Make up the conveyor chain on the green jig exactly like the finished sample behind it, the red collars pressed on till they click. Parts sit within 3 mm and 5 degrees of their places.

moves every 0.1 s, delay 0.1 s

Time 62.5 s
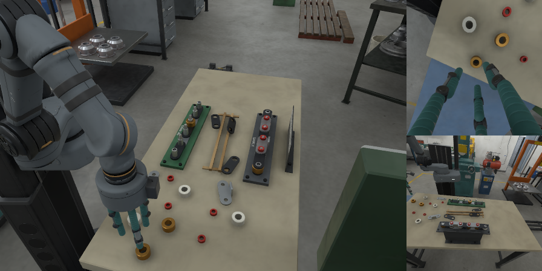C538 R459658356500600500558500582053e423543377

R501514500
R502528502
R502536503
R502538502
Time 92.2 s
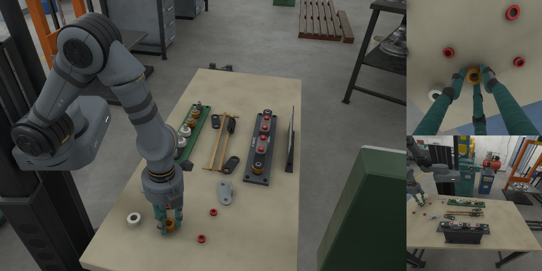C538 R475680377500600500600500505037e450553383

hold
hold
R500493502
R499480505
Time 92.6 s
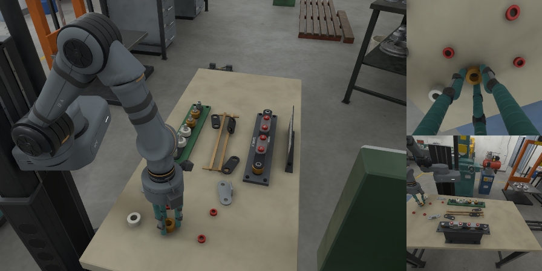C538 R475680378500600500600500504037e450553383

R499470516500499500500
R499464531500498500500
R500468545500497501500
R500477555500496501500
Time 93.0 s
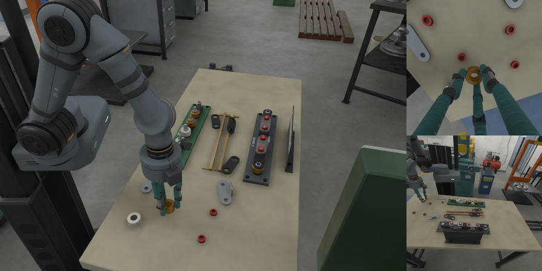C538 R475665390501600500600499507037e440544392

R500486560500495501500
R500493562501495501500
R500498562501495500500
R500500562501495500500
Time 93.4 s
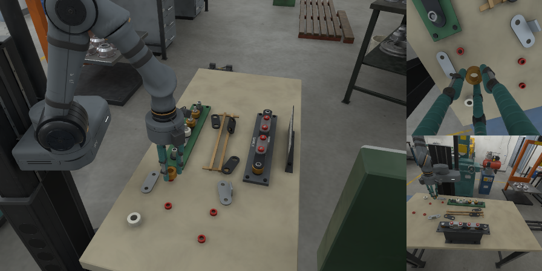C538 R475661413500600499599500514037e439542402

R500501561501496501500
R500503561501496501500
R499506551501497500500e511508528
R500509535501498500500e509509520
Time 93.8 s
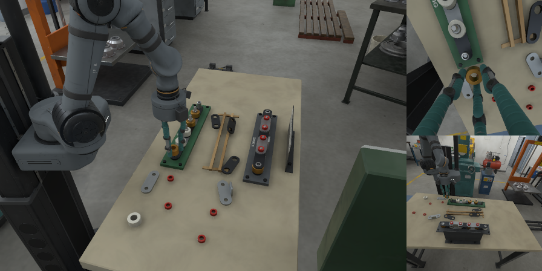C538 R475662440500600499598500520037e444542417

R499508519e507505513
hold
hold
hold
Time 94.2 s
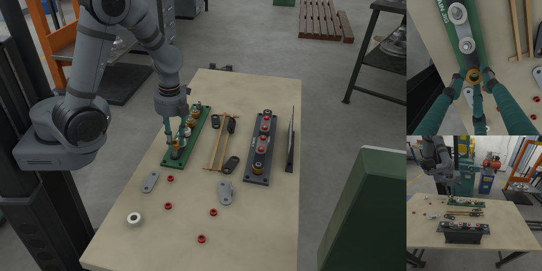C538 R475665447500600500598500521037e447545423

hold
R500504500
R500509500
R500509500
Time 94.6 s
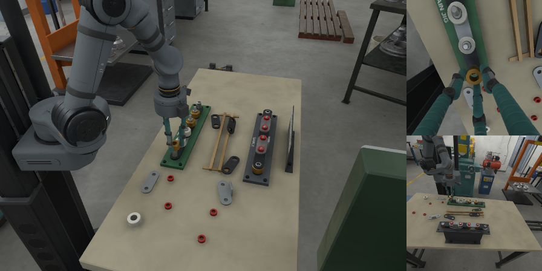C538 R475666447500600500598500521037e447545424

R500508500
R499509499
R500510500
R500510500
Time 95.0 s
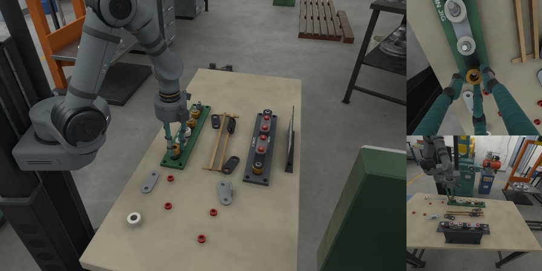C538 R475671447500600500598500521036e451547426

R500509500
R500507500
R500504500
hold
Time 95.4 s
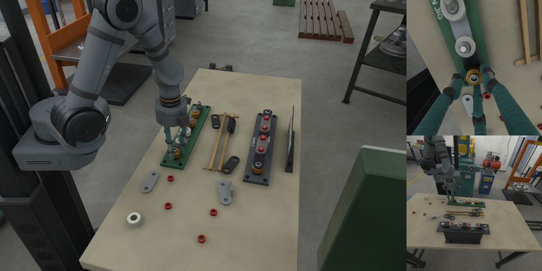C538 R475674447500600500598500521036e453549428

R500500500
hold
hold
R500500500500500500516
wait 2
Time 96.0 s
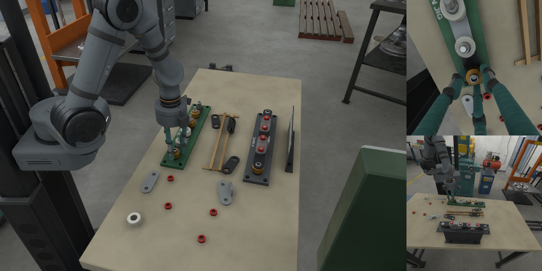C538 R475674447500600500598500521043e453549428

hold
hold
hold
R499493498
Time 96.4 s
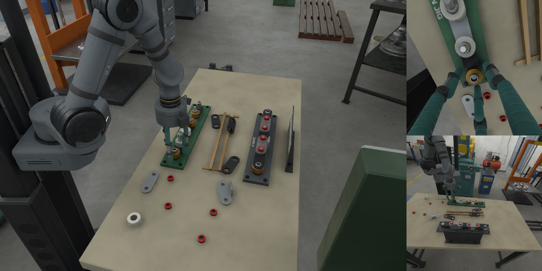C538 R475674447500600500598500521053e453549428

R498480496
R495473486
R489474471
R483481456500500500500e467489460
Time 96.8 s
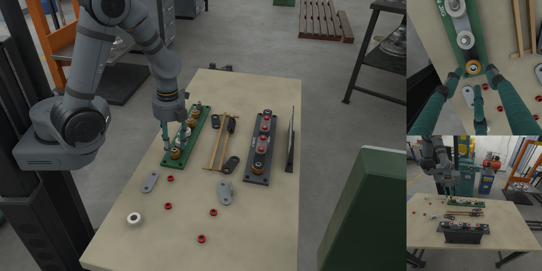C538 R473666442500600500598500521053e447545423

R479488446e464494457
R477494441
R477497441
R478500442
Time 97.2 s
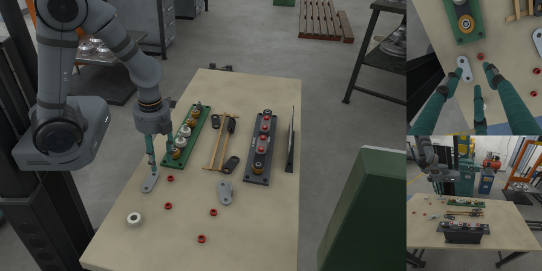C538 R464661418501600501598499521053e432541405

R477502440
R478507441e476506475
R479515444e484511476
R482521456e498511481
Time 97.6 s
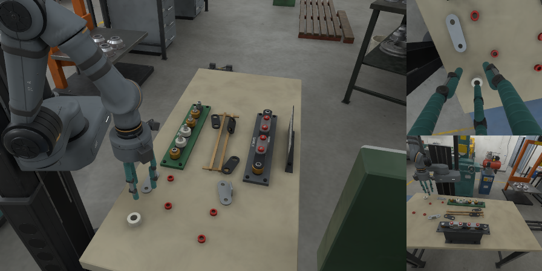C538 R455663393500600501598500522053e420541392

R490524472
R497520486
R499509495
R499502498
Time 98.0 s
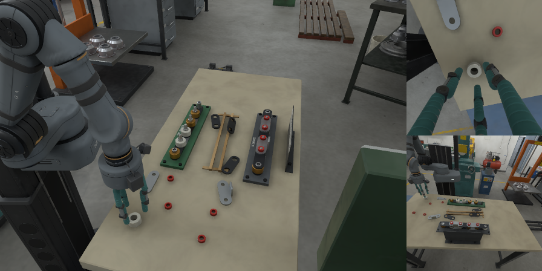C538 R450672382500600501598500522053e423546386

hold
hold
R501509500
R500517500
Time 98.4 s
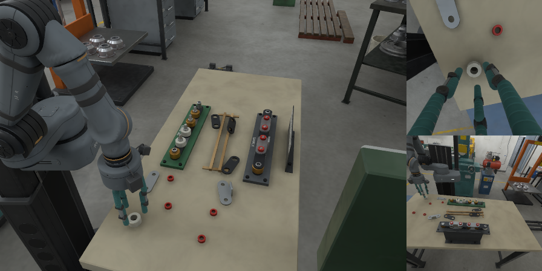C538 R450673382500600500598500521053e423546386

R500519500
R500517500
R500510500
hold
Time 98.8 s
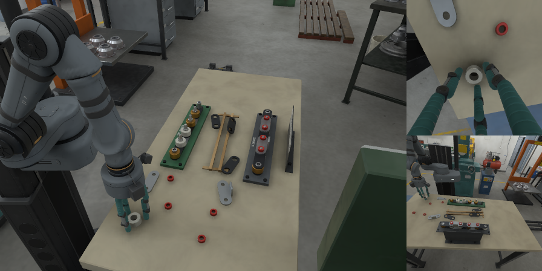C538 R450681382500600500598500521053e431551385

R500499500
hold
R500500500500500500480
hold
R500500500
hold
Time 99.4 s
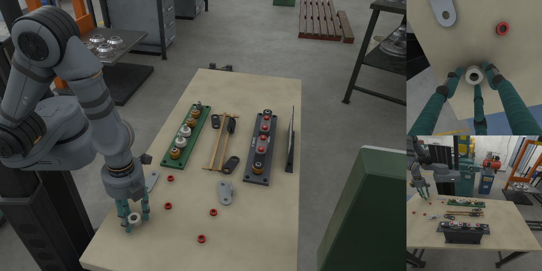C538 R450681382500600500598500521053e431551385

hold
hold
hold
hold
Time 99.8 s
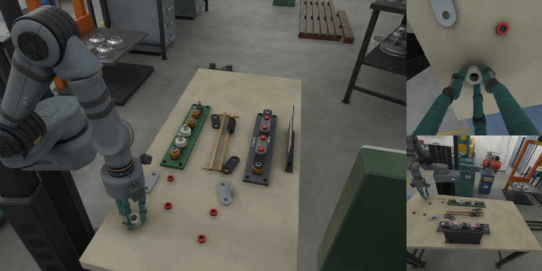C538 R450680382500600500598500521036e431551385

R500498500
R501489502
R502478507500499500500
R506469521500496500500
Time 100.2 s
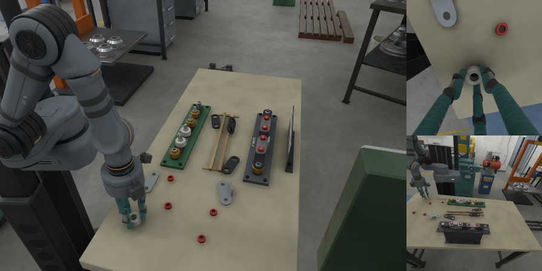C538 R451677382500600500598500522036e426547386

R511466535500491500500e477485520
R515471547500487501500e486491522
R517479554501485501500
R519488558501484501500
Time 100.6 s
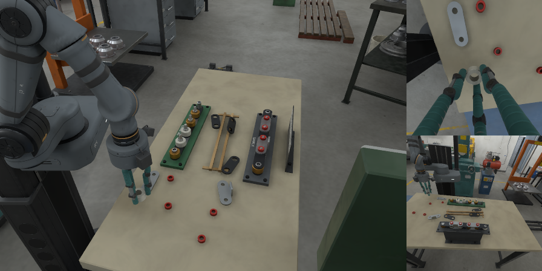C538 R455665396501600499594500533036e420543393

R520495559501482501500
R519498560501480500500
R518499560501480500500
R518499560501479500500
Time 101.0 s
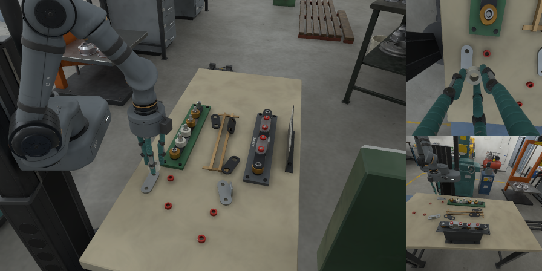C538 R464661424500600499580501560036e431544408

R519500559501478500500
R519500558501478500500
R519499558501479500500
R519499559501479499500
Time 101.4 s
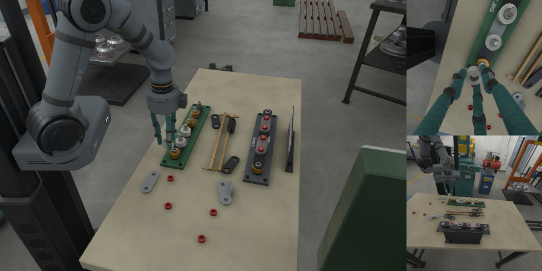C538 R472661450499600499556501583036e442548423

R519500559501478499500
R519500558501479499500
R519499558501479500500
R518499558501480500500
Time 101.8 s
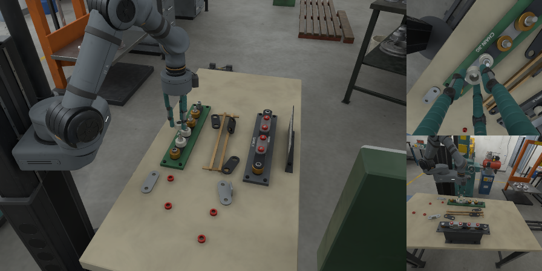C538 R480661473500600499530501595036e450552437

R519499558501481499500
R519500558501482499500
R519501558501483499500
R519504556501485499500
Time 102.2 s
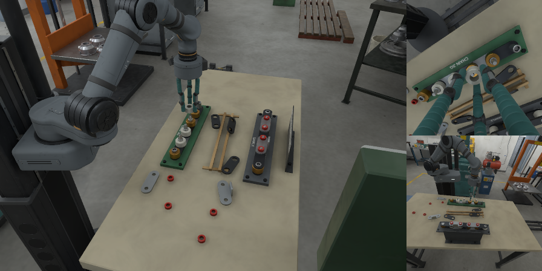C538 R489660502499600499497501600036e461562461

R517507552501487499500
R512510538501491499500e510523531
R507511524501495499500
R504507510
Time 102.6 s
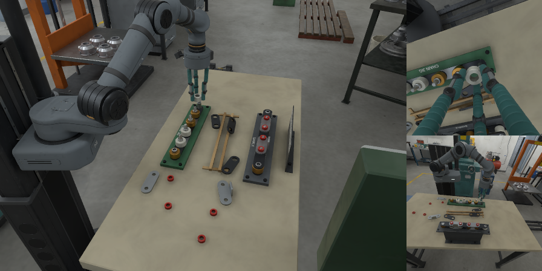C538 R494663521499600499481501598036e465570475

hold
hold
hold
R501504499
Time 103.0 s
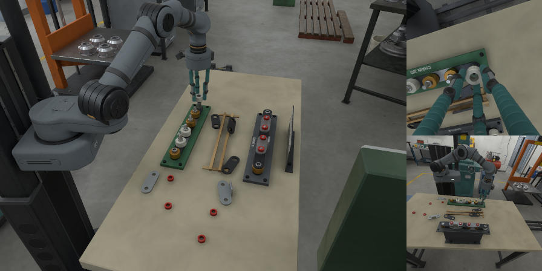C538 R495665524500600500479500598036e466572477

R502509498
R501510499
R500508500
R500509500
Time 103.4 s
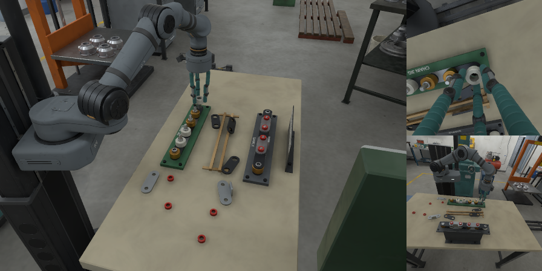C538 R496668523500600500479500598036e466574477

R500511499
R500511499
R500510500
R500507500
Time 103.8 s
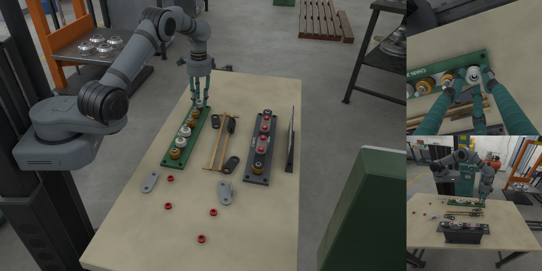C538 R496673523500600500479500598036e467576477

R500505500
hold
hold
R500500500500500500532
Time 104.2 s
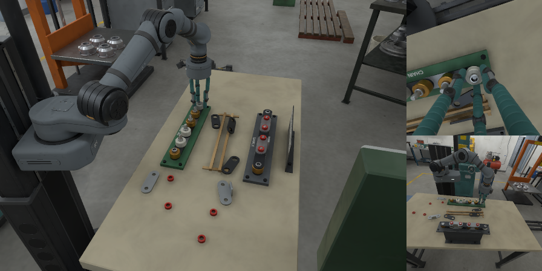C538 R496675523500600500479500598036e467577478

hold
hold
hold
hold
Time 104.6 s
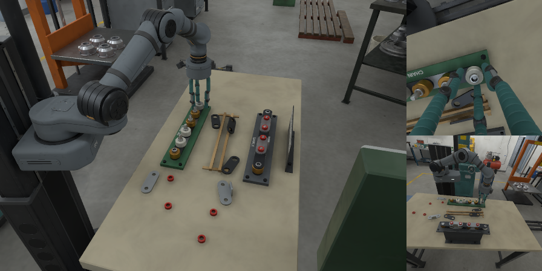C538 R496675523500600500479500598050e467577478

hold
R501498500
R503488499
R506479499501499500500
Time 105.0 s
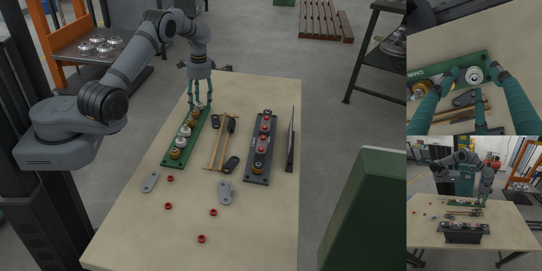C538 R496674523500600500479500598068e467576477

R517479498503496498500
R528485497505493496500
R535496496507490494500
R536507496508489493500
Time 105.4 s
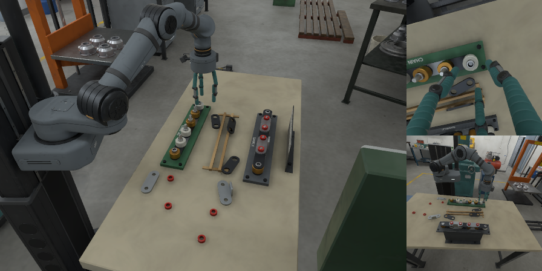C538 R503666523503600504474497596068e469573474

R532515496507489493500
R527517497506491494500
R516511499504495496500
hold
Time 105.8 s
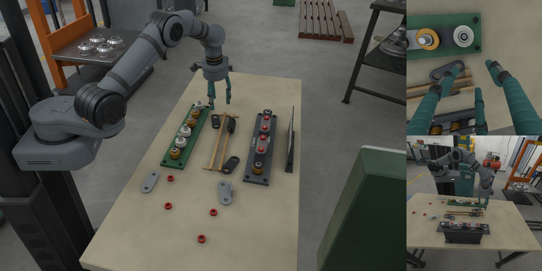C538 R518672521511598516457490590068e474577467

hold
R499500500
R500502500
R500509500
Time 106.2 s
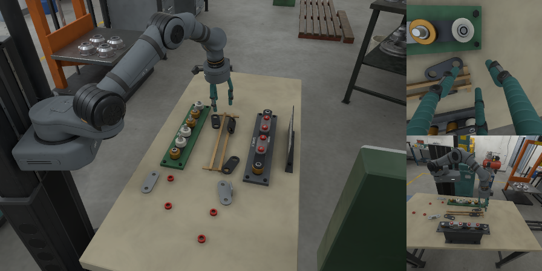C538 R518672521512598517457490590068e474577467

R499515500
R499517500
R500514500
R500508500
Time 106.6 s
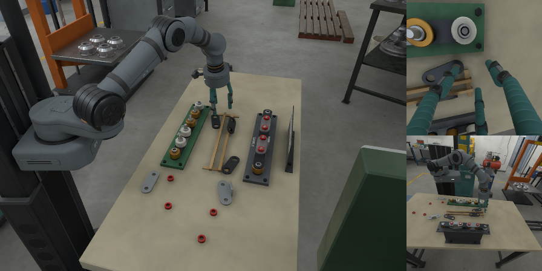C538 R518677521512598517457490590068e474580468

R500503501
R496500503
R492500505
R493500509
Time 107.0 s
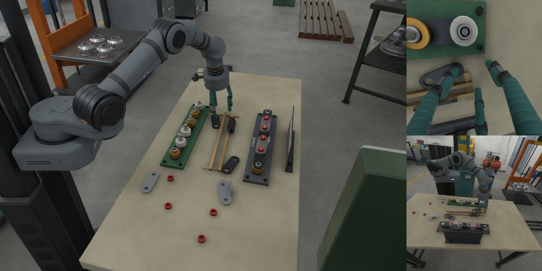C538 R517680521512598517457490590068e474581469

R497500514e499508509
R503500520
R505501525
R507500528
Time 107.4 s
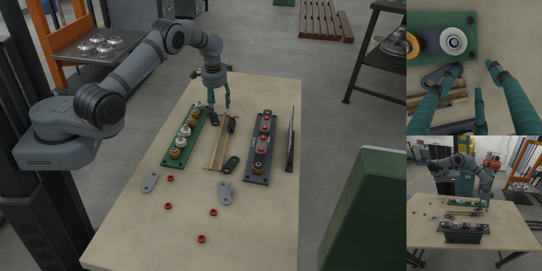C538 R517680529512598517457490590068e474585475

R508500529
R510500528
R510500528
R510500527
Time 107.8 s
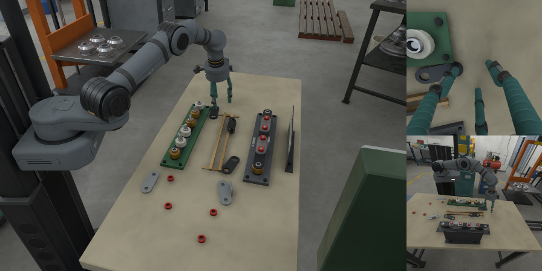C538 R520680539512598517457490590068e476589483

R510500525
R507500515
R502499505
R501494500
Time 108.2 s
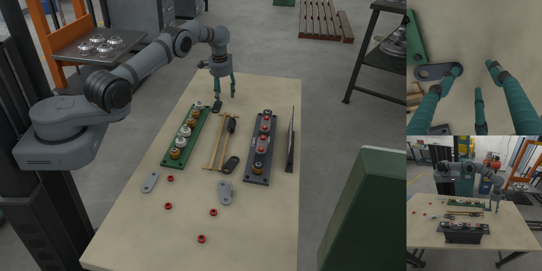C538 R523680549511598517457490590068e478594493

R500488499
R499483497500499500500
R498481494499495500500
R497483488495485500500
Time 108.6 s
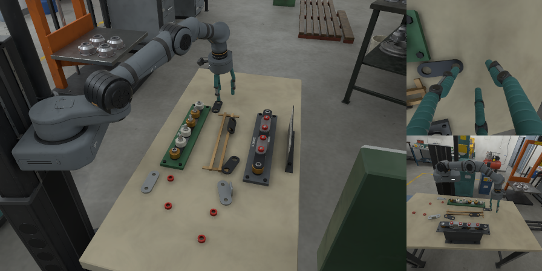C538 R523675549512598517456490589068e477591492

R495488483492474500500
R494495482491468500500
R494501481491466501500
R494505481491465502500
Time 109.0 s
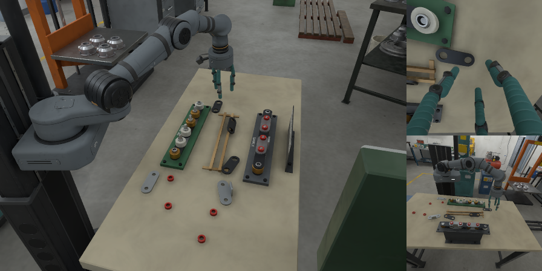C538 R521670541507599510424499565068e478586491

R495507482492466503500
R495508485494472503500
R496508487496480502500
R497505492498490501500
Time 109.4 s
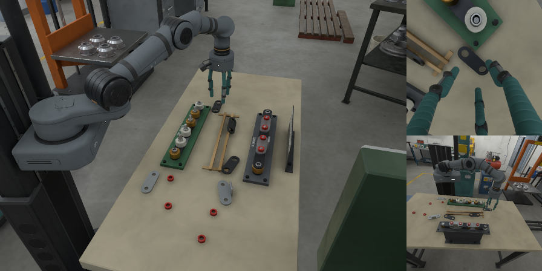C538 R519673534501600501403500524068e479587491

hold
hold
hold
R499509501500502500500
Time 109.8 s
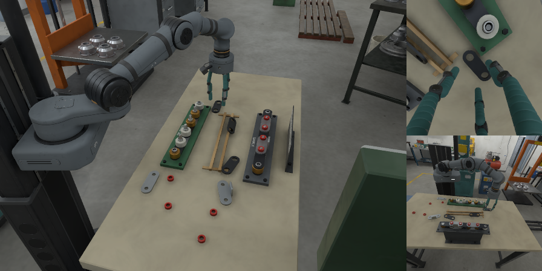C538 R518673533500600500402500519068e479587491

R499517501500504500500
R499520500499505500500
R499518500499504500500
R499510501
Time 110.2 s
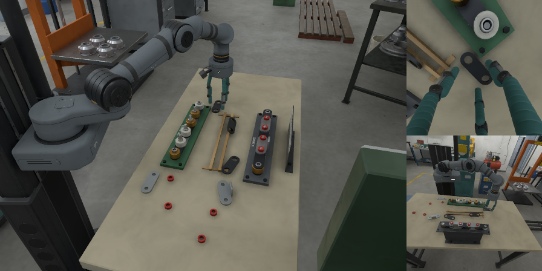C538 R518679533500600500403500524068e479590492

hold
hold
hold
R500500500501500500476
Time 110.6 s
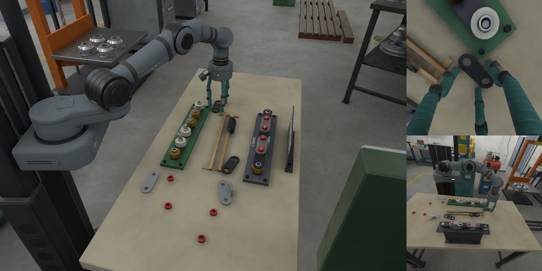C538 R518682533500600499403500525068e479592492

hold
R500500499500500500500
hold
hold
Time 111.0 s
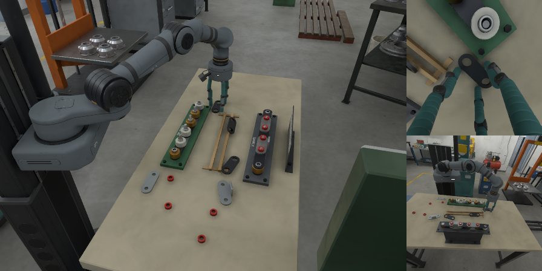C538 R518682533500600500403500525056e479591492

hold
hold
hold
R499498500
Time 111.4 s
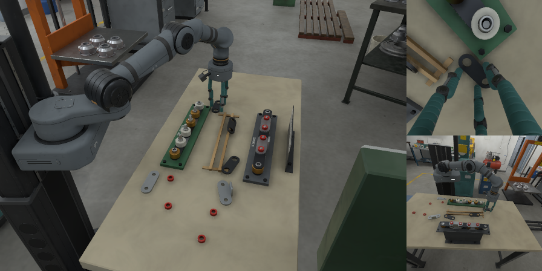C538 R518682533500600500403500525052e479591492

R497486498e497493494
R494472495
R486465488
R476466481
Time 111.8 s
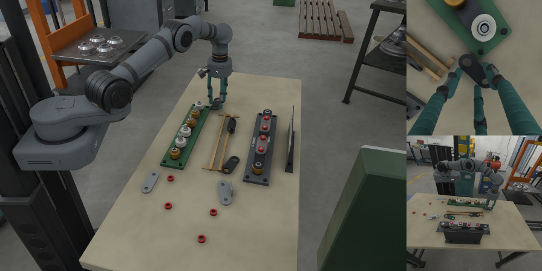C538 R516676532500600500403500525052e478587489

R468471475
R464476471
R465487472499501501500
R471496476
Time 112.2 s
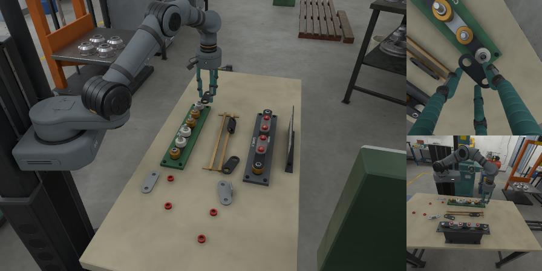C538 R504663522501600501403501525052e469570477

R483501486
R494501496
hold
hold
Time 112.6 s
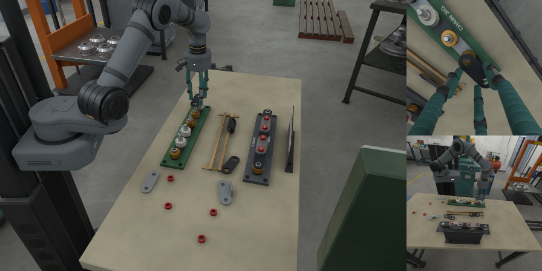C538 R496662515500600500403500526052e465565471

hold
hold
R500504499
R500509499501500500500
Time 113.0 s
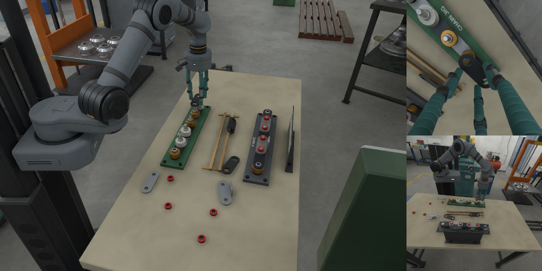C538 R496662516500600500403500526052e465565471

R500511499
R500511499
R499510500
R500509501
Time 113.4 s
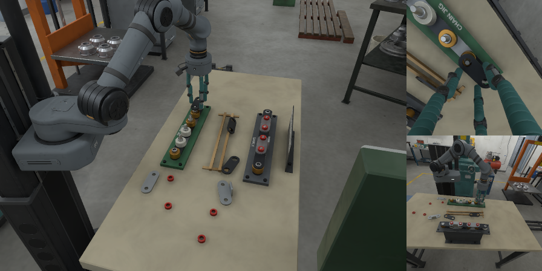C538 R496667515500600500403500526052e466567471

R500507500
R500505500
R500503500
hold
